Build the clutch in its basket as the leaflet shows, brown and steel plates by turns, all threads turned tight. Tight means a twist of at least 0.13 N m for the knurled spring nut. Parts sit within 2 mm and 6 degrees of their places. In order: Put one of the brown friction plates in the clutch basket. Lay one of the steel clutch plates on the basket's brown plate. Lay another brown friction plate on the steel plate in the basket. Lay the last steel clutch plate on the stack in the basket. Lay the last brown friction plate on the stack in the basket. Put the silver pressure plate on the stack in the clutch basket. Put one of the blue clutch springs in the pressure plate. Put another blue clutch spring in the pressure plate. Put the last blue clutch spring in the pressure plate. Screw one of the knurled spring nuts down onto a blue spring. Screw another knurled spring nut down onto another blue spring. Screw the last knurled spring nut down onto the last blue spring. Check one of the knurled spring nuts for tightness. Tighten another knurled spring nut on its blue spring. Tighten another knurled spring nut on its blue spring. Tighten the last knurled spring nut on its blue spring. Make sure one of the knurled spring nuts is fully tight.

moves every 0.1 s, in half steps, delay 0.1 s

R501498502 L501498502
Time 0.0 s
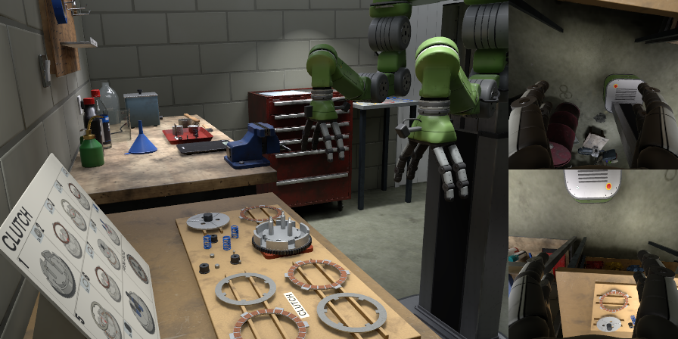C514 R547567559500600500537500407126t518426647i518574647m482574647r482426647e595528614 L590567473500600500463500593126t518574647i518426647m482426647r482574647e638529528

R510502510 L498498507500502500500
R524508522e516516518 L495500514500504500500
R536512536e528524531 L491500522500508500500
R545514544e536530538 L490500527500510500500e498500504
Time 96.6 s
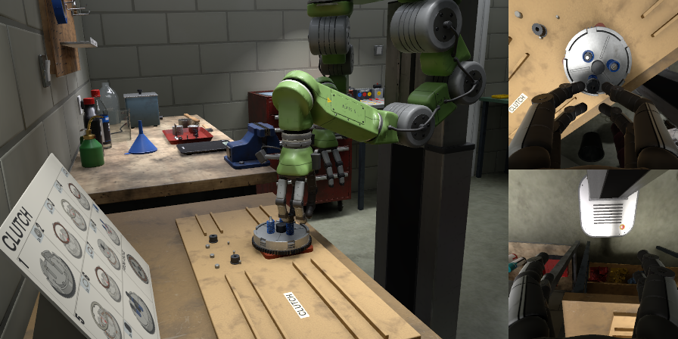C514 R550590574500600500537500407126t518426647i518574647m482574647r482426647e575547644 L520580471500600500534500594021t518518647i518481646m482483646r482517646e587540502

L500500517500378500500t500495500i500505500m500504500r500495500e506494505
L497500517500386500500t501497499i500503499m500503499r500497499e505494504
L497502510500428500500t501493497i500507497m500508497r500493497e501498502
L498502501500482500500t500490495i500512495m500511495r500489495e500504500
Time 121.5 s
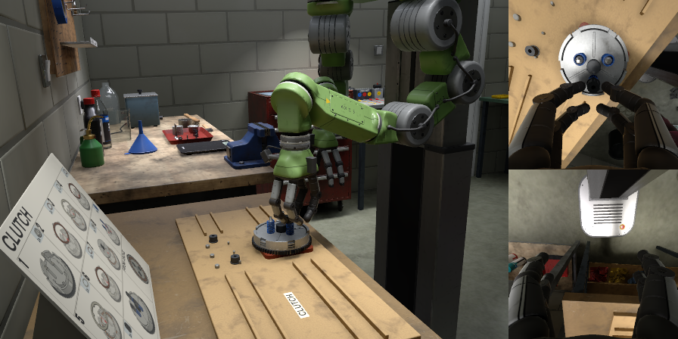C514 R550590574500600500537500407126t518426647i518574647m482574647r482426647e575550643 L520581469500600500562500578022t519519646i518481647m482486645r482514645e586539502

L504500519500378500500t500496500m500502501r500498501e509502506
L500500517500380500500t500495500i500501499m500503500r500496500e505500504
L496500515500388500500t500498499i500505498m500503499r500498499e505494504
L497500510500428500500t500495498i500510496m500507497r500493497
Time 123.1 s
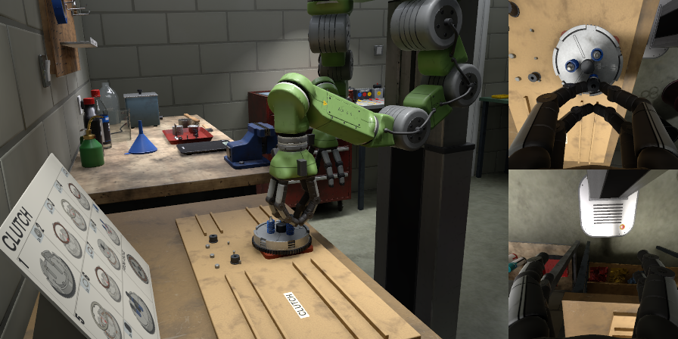C514 R550590574500600500537500407126t518426647i518574647m482574647r482426647e575550643 L517581468500600500597500525014t519515646i518485647m482494644r482507644e583541500

L483500507500614500500t500493497i500511496m500504498r500496498e488498497
L492498509500572500500t500498500i500504499m500501500r500499500e494496499
L500496503t500501500i500499500m500499500r500501500
Lt500501500i500499500m500499500
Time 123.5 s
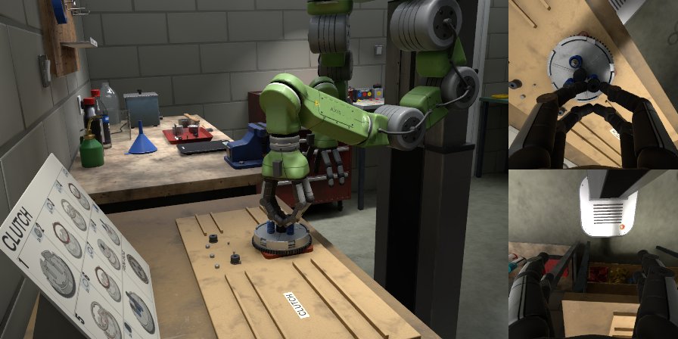C514 R550590574500600500537500407126t518426647i518574647m482574647r482426647e575551643 L514581468500600500589500454015t519516646i518485647m482494644r482507644e581540499

L503498500t500502500i500498500m500498500r500502500
Lt500502500i500498500m500497500r500503500
Lt500504500i500497499m500496500r500504500
Lt500501499
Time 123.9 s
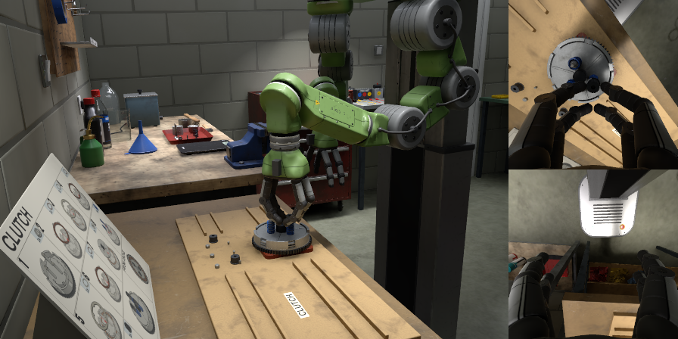C514 R550590574500600500537500407126t518426647i518574647m482574647r482426647e575551643 L514581468500600500588500453020t519518647i518482647m482491644r482509644e581540499

Lt500501500m500493502r500507502
L503500500500494500500t500501500m500491502r500508502
L507500500500464500500i500499500m500492502r500508502
L513502498500430500500m500494501
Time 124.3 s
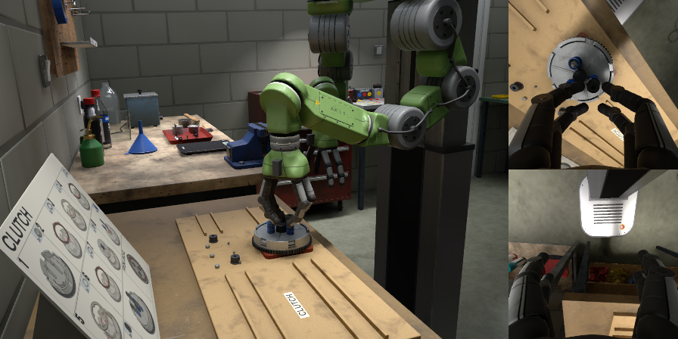C514 R550590574500600500537500407126t518426647i518574647m482574647r482426647e575551643 L514581468500600500590500456024t519520646i518479647m482484645r482516645e581540499

L516502498500410500500t500501500r500503501
L516500501500406500500r500502501e515494507
L514498502500408500500e512502506
L515500504500408500500e512504506
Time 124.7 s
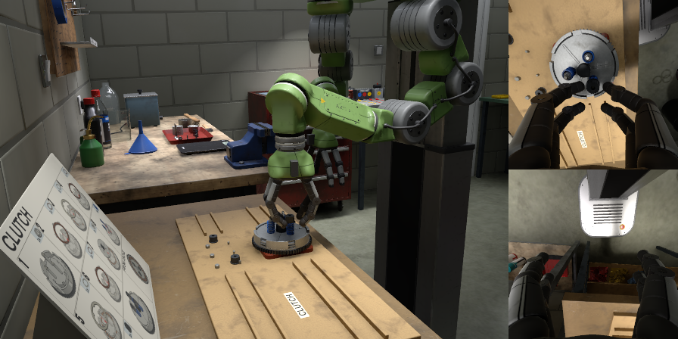C514 R550590574500600500537500407126t518426647i518574647m482574647r482426647e575551643 L517581468500600500599500517026t519521647i518479647m482480646r482521647e584538501

L514500505500408500500e512504506
L512500509500406500500e512504506
L511498512500406500500e512500506
L508500511500414500500t500497500i500503500m500502500r500497500e510500507
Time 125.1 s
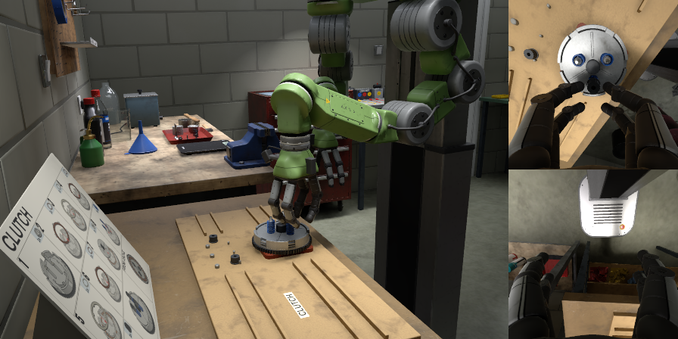C514 R550590574500600500537500407126t518426647i518574647m482574647r482426647e575551642 L519581469500600500567500574026t519521647i518479647m482480646r482521647e586539502

L506500508500446500500t500495500i500505500m500504500r500495500e505504504
L502500503500478500500r500495500
Lt500495500i500505500m500504500r500495500
L502500499500502500500t500495500i500501500m500504500r500495500
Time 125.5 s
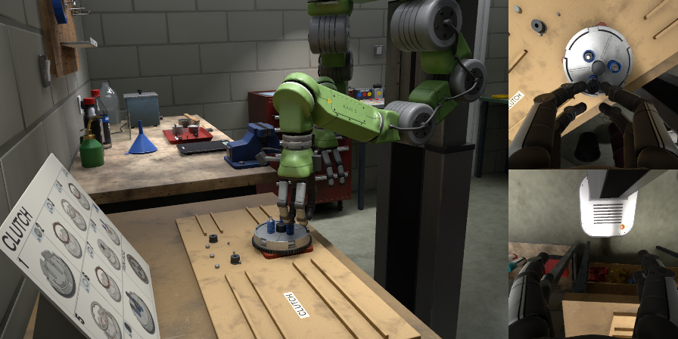C514 R550590574500600500537500407126t518426647i518574647m482574647r482426647e575551642 L520581471500600500540500592018t519517647i518482647m482483646r482517647e587539502

L502502499t499500500m500504501r500495500
L502502499500502500500t500501500m500504501r500495500
L500502500500502500500m500505500
L500500500500504500500t500494498i500507497m500506497r500494497
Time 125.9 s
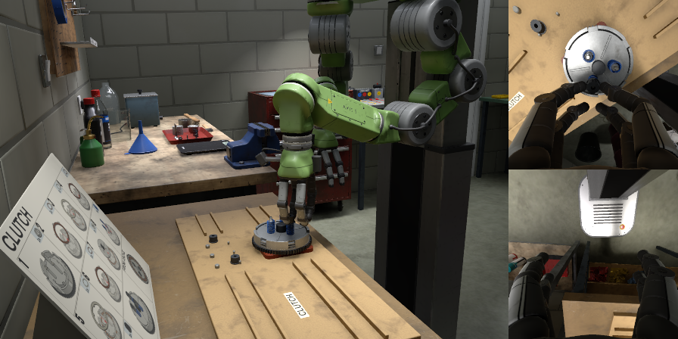C514 R550590574500600500537500407126t518426647i518574647m482574647r482426647e575551642 L520581471500600500541500591018t518517647i518482647m482487647r482511647e587539502

L499500498500510500500t500485494i500520492m500517491r500482491
L499500496500518500500t500477489i500531484m500526484r500473483
L499498496500522500500t500476488i500533482m500526484r500474483
L498498497500526500500r500475484
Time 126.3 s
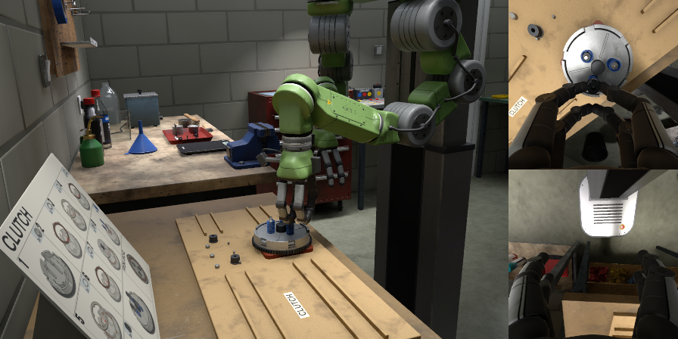C514 R550590574500600500537500407126t518426647i518574647m482574647r482426647e575551642 L520582470500600500549500587013t518514646i518485646m482494643r482504643e587540502

L498498497500528500500r500476485
L498498497500528500500
L498498497501528502500
L498498497501528502500
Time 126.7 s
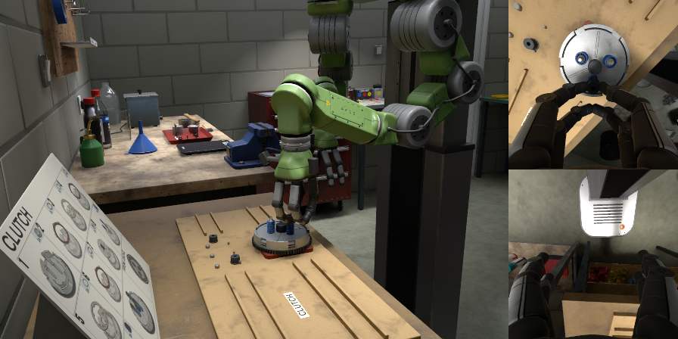C514 R550590574500600500537500407126t518426647i518574647m482574647r482426647e575551642 L520582470501600500565500576012t519514646i518485646m482494643r482504643e586540502

L498498497500528500500
L498498497500528500500
L498498497498528501500
L498498497498528501500
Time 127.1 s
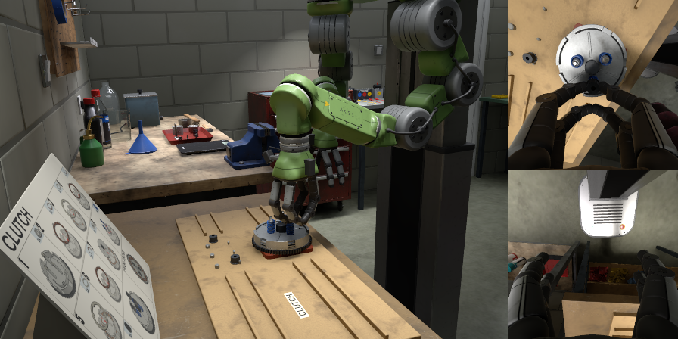C514 R550590574500600500537500407126t518426647i518574647m482574647r482426647e575551642 L519582469500600500578500562012t519514646i518485646m482494643r482504643e585541501

L499498498500528500500e499494498
L499498498500526500500
L500498500500518500500
hold
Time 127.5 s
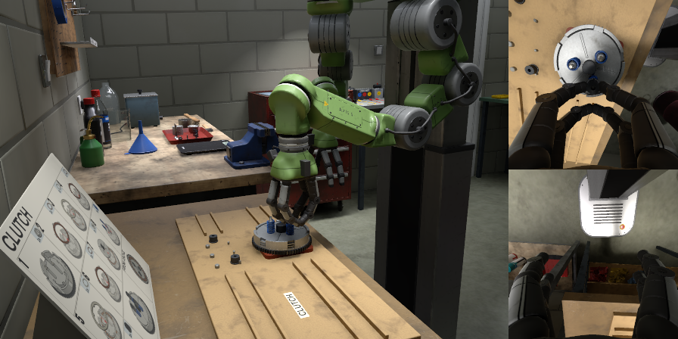C514 R550590574500600500537500407126t518426647i518574647m482574647r482426647e575550643 L518582468500600499588500547012t519514646i518485646m482494643r482504643e585541501

hold
Lt499483492i501525488m500519490r500481489
Lt500494498i500509497m500507497r500493497
Lt500501500i500499500m500499500r500501500
Lt500501500i500499500m500499500r500501500
Lt500502500i500499500m500499500r500501500
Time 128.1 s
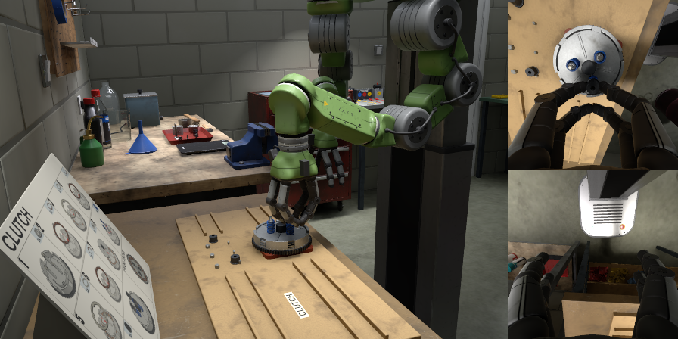C514 R550590574500600500537500407126t518426647i518574647m482574647r482426647e575551643 L518581468500600500589500545016t520515647i518483647m482493644r482506644e584541501

Lt500502500i500499500m500498500r500502500
Lt500506499i500495499m500493500r500507500
Lt499505500i500494500m500490502r500511502
Li500496500m500490502r500511502
Li500499500m500493502r500509502
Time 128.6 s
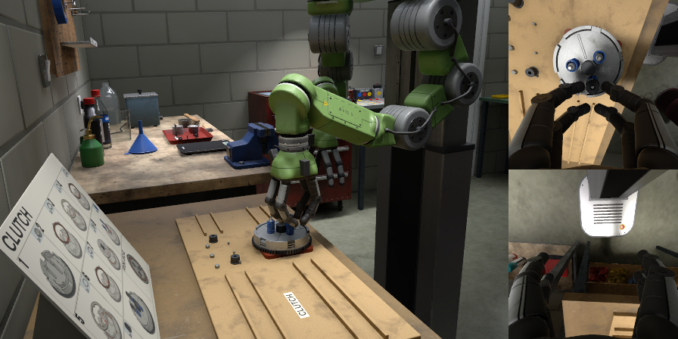C514 R550590574500600500537500407126t518426647i518574647m482574647r482426647e575551643 L518581468500600500589500545025t519520646i518479646m482487644r482512644e585541501

Li500502500m500496501
hold
hold
L504498502500462500500m500499500
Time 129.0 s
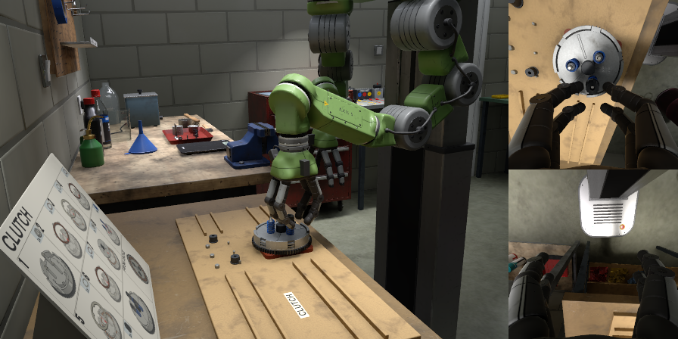C514 R550590574500600500537500407126t518426647i518574647m482574647r482426647e575551643 L518581468500600500589500545027t519521647i518478646m482480646r482520646e585541501

L508498507500422500500
L511498512501404502500r500501500e516486508
L509498513501408502500t500497500i500502500m500502500r500498500e512500506
L506498508500442500500t500495500i500504500m500504500r500496500e505506504
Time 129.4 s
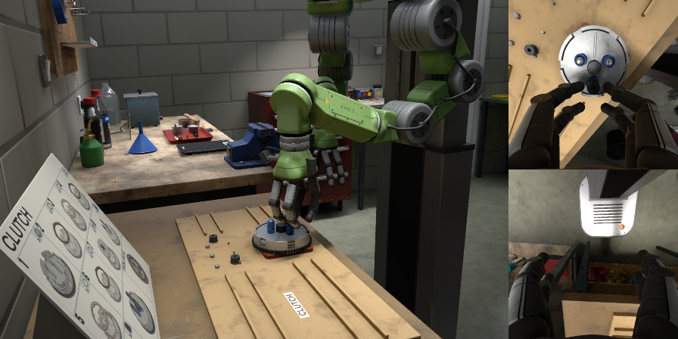C514 R550590574500600500537500407126t518426647i518574647m482574647r482426647e575551643 L520581470500600500562500578026t519521647i518479646m482479646r482520646e586538502

L502500503500478500500i500504500
Lt500495500i500504500m500504500r500496500
Lt500495500i500504500m500504500r500496500
L500500500500502500500t500495500i500501500m500504500r500496500
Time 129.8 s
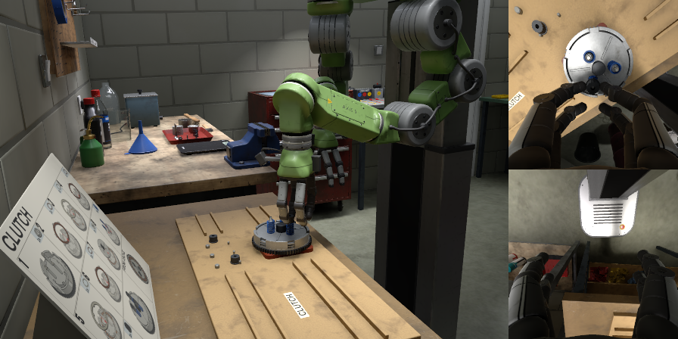C514 R550590574500600500537500407126t518426647i518574647m482574647r482426647e575551643 L520581471500600500540500592018t519516647i518482646m482483646r482517646e587539502

Lt500501500i500499500m500504501r500496501
L502502499500502500500t500501499m500504500r500496500
L500502497500504500500t500498499i500501500m500502500r500498500
L500502497500510500500t500488496i500514495m500511495r500489495
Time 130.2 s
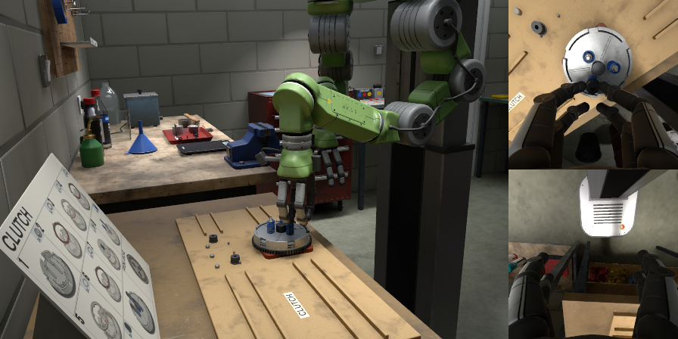C514 R550590574500600500537500407126t518426647i518574647m482574647r482426647e575551643 L520581471500600500541500591018t519516647i518482647m482487647r482512647e587539502

L498500497500518500500t500480492i500526488m500522488r500478488
L499500496500522500500t500474487i500533482m500529482r500471482
L499500496500526500500m500524485r500476485
L496498495500528500500
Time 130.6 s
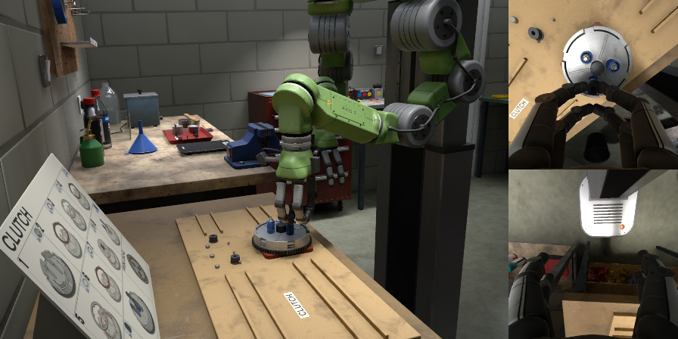C514 R550590574500600500537500407126t518426647i518574647m482574647r482426647e575551643 L520582470500600500551500586013t519513646i518484646m482495643r482505643e587540502

L496498495500528500500
L498498497500528500500
L498500497500528500500
L496500495500528500500
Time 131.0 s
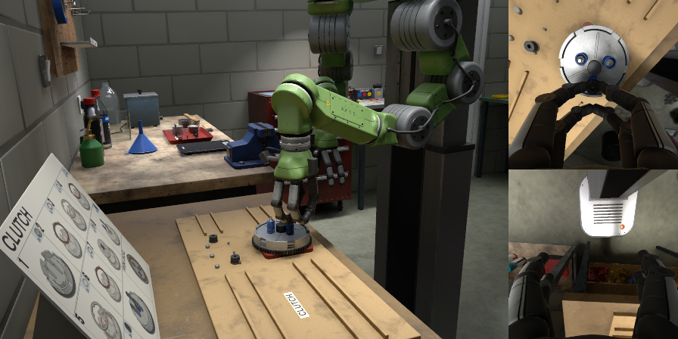C514 R550590574500600500537500407126t518426647i518574647m482574647r482426647e575551643 L519582470500600500566500575012t520513646i518484646m482495643r482505643e586541501

L498498494498528501500
L501498494498528501500
L500500493500528500500
L500500493500528500500e496492498
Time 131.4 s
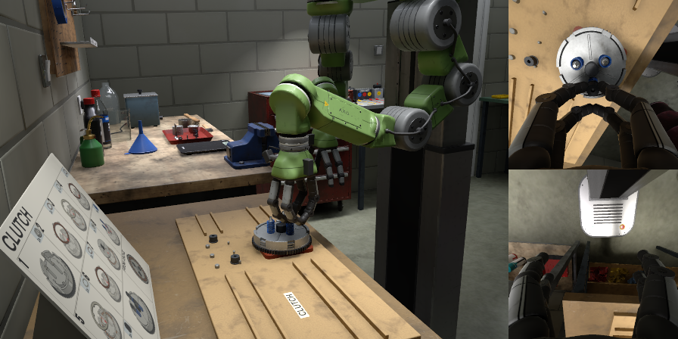C514 R550590574500600500537500407126t518426647i518574647m482574647r482426647e575551643 L518582469500600500580500560011t520512646i518485646m482495643r482505643e585542501

L500498493500526500500
L501498494500518500500
hold
Lt498477488i501530484
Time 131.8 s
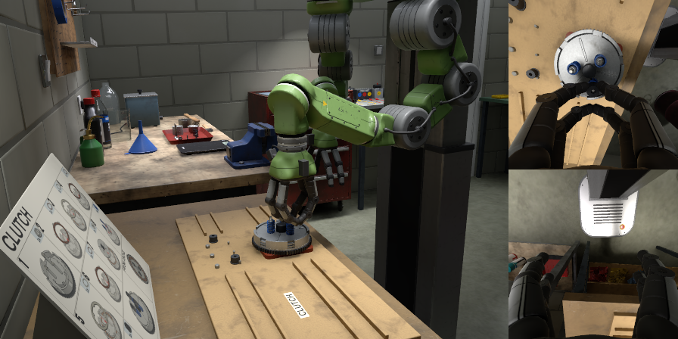C514 R550590574500600500537500407126t518426647i518574647m482574647r482426647e575550643 L518582469500600501589500545009t520512646i518486645m482495643r482505643e584541501

Li501530484
L503500498500500500500i502530484
Li502530484
Li502530484
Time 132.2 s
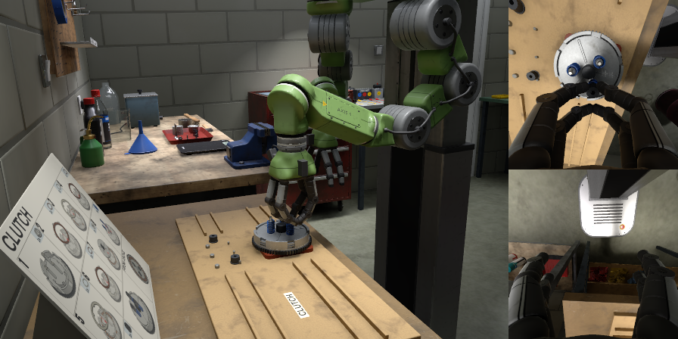C514 R550590574500600500537500407126t518426647i518574647m482574647r482426647e575550643 L517582470500600501590500544007t519510646i518487645m482495643r482505643e584541501

Li502529484
Lt499481490i502526487m500520488r500480488
Lt500492497i501511496m500509496r500491496
Lt500501500i500500501m500499500r500501500
Lt500501500i500499500m500498500r500502500
Lt500501500i500499500m500497500r500503500
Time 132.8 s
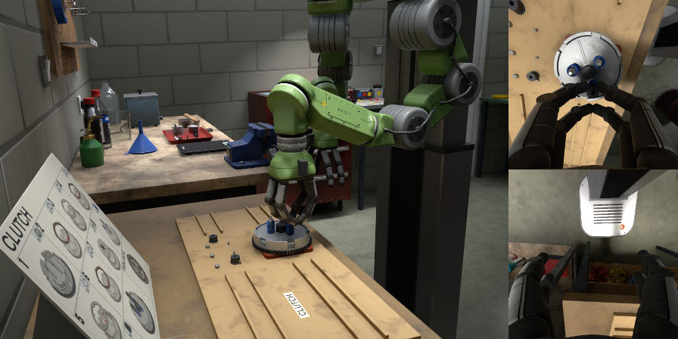C514 R550590574500600500537500407126t518426647i518574647m482574647r482426647e575550643 L517581470500600501590500544010t520512647i518486646m482494644r482506643e584541501

Lt500501499i500499499m500497500r500503500
Lt499504499i500496499m500495500r500505500
Lt499507500i500492500m500490502r500510502
Lt498508500i500491500m500490502r500510502
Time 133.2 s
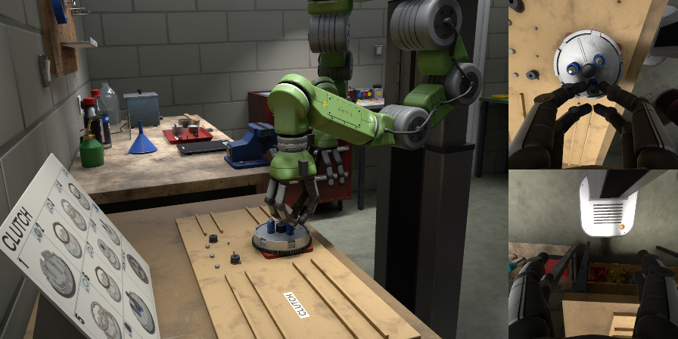C514 R550590574500600500537500407126t518426647i518574647m482574647r482426647e575550643 L518582469500600501590500544016t520515646i518483646m482490644r482509644e584541501

Lt499505500i500495500m500492502r500508502
Lt500501500i500500501r500505501
Li500503501m500497501r500503501
hold
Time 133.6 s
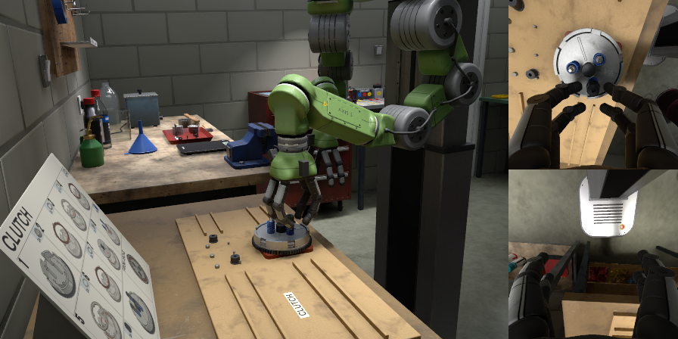C514 R550590574500600500537500407126t518426647i518574647m482574647r482426647e575550643 L518582469500600501589500545030t518522646i518476646m482481646r482519646e584541501

hold
hold
L500476497t500501500i500499499m500498500r500502500
L497454492497500500500i500499500
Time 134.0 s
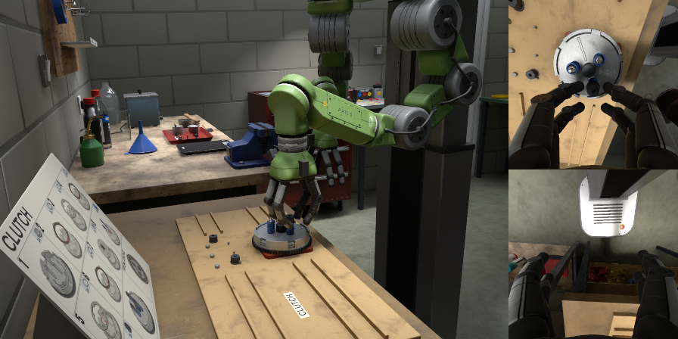C514 R550590574500600500537500407126t518426647i518574647m482574647r482426647e575550643 L518581469500600501589500545026t519521646i518479647m482479646r482521646e584541501

L466450478497508500500
L434466464500516500500
L408498453500522500500
L401534449500524500500e411500456
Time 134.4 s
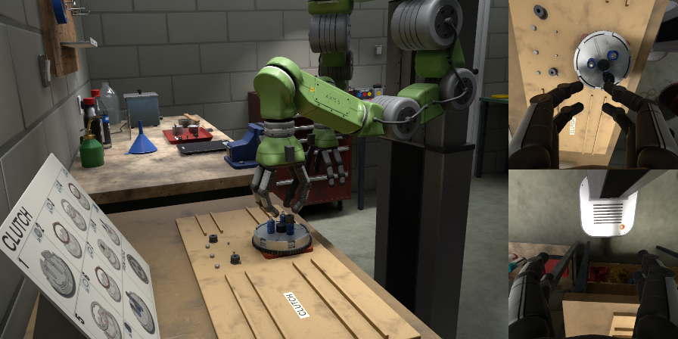C514 R551590574500600500537500407126t518426647i518574647m482574647r482426647e575550643 L509573464500600500592500538028t519522646i518478647m482477646r482522646e576535497

Re500500500 L403562452500524500500e419512460
Re500498500 L416574457500520503500e432520465
L443568470498514504500
L470552482498508504500
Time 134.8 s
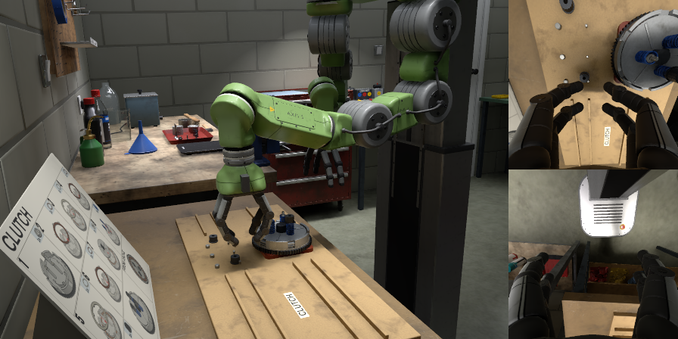C514 R550590574500600500537500407126t518426647i518574647m482574647r482426647e575550643 L490586455502600501597498524029t519522646i518478647m482477646r482522646e559536488

L488528494498504504500
hold
L501500502
hold
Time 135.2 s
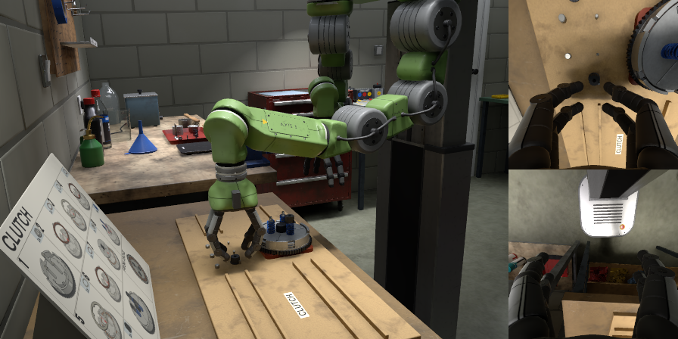C514 R550590574500600500537500407126t518426647i518574647m482574647r482426647e575550643 L487591453500600500598500521029t519522646i518478647m482477646r482522646e556538487

hold
hold
L502512503
L502526506
L502530506
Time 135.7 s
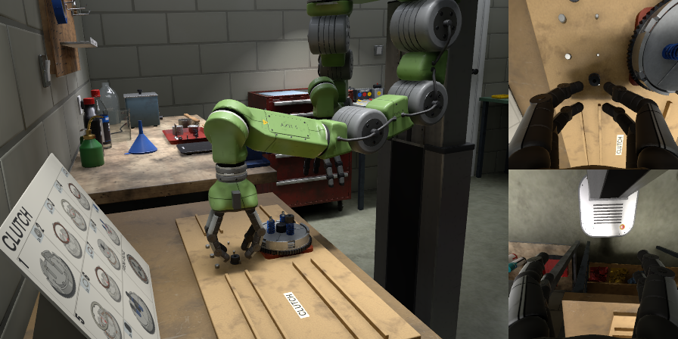C514 R550590574500600500537500407126t518426647i518574647m482574647r482426647e575550643 L487592453500600500598500521029t519522646i518478647m482477646r482522646e556539487

L502522503
L503512500
hold
hold
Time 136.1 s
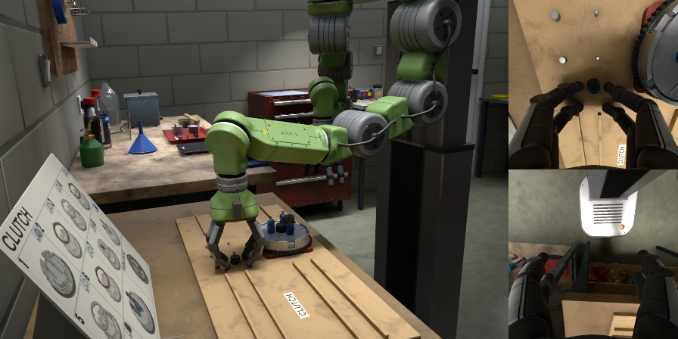C514 R550590574500600500537500407126t518426647i518574647m482574647r482426647e575550643 L487597454500600500598500521029t519522646i518478647m482477646r482522646e557541487

Lt500498500i500503500m500502500r500498500
Lt500492500i500509500m500508500r500493500
Lt500497500i500502499m500503500r500498500
Lt500496499i500507498m500506499r500494499
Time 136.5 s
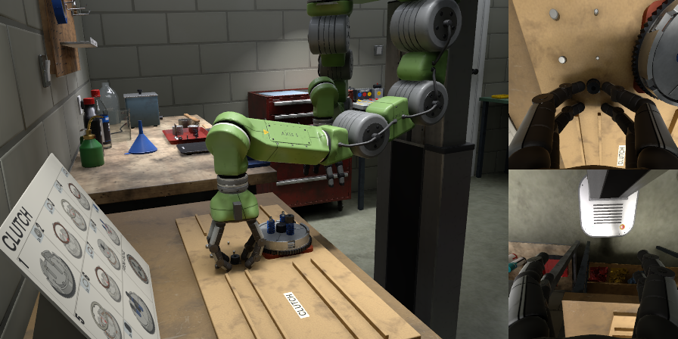C514 R550590574500600500537500407126t518426647i518574647m482574647r482426647e575550643 L487597454500600500598500521020t519518646i518482647m482481646r482519646e557541487

Lt500495498i500509497m500508497r500491497
hold
hold
Lt500495499
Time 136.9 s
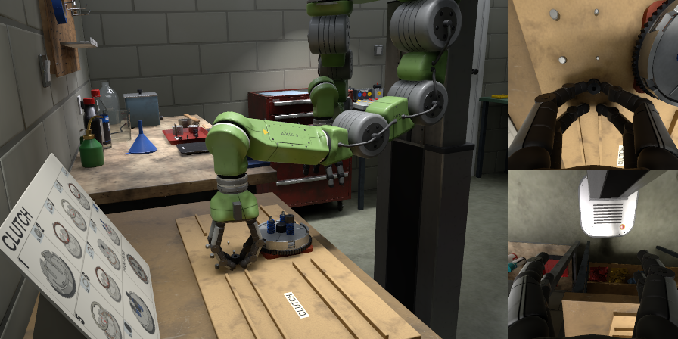C514 R550590574500600500537500407126t518426647i518574647m482574647r482426647e575550643 L487597454500600500598500521015t519516646i518485646m482488644r482511644e557541487

Lm500501500r500499500
hold
hold
L503482500
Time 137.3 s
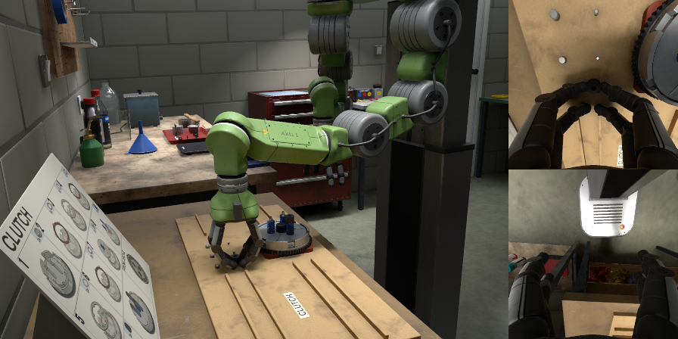C514 R550590574500600500537500407126t518426647i518574647m482574647r482426647e575550643 L487597454500600500598500521015t519516646i518485646m482490644r482510644e557541487

L504464502500502500500
L515440514500504500500
L529424526500508500500
L544414537500512500500
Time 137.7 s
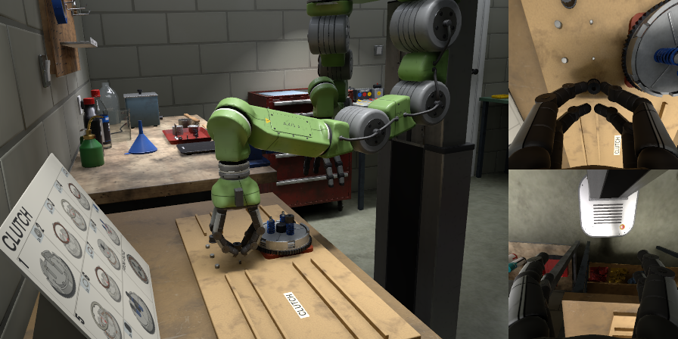C514 R550590574500600500537500407126t518426647i518574647m482574647r482426647e575550643 L489588456500600500598500519015t519516646i518485646m482490644r482510644e558539488

L554418547500514500500
L565438559500518497500
L569462561500518497500
L552500544502514499500
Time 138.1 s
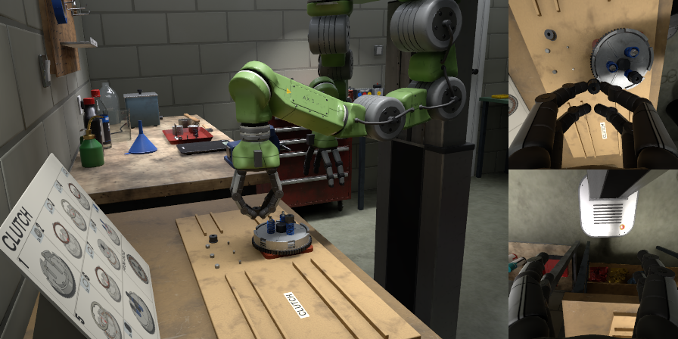C514 R550590574500600500537500407126t518426647i518574647m482574647r482426647e575550643 L501574466499600499600501508015t519516646i518485646m482490644r482510644e567534494

L529528523502508499500
L510530507
L503514500
L500502500502500499500
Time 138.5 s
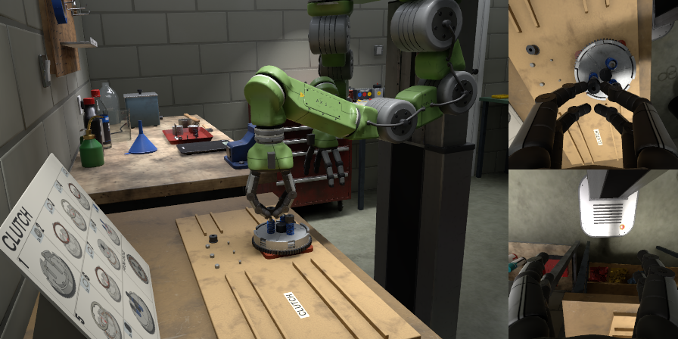C514 R550590574500600500537500407126t518426647i518574647m482574647r482426647e575550643 L506577470499600499600501503015t519516646i518485646m482490644r482509644e575536498

L501500502
hold
hold
L503506500
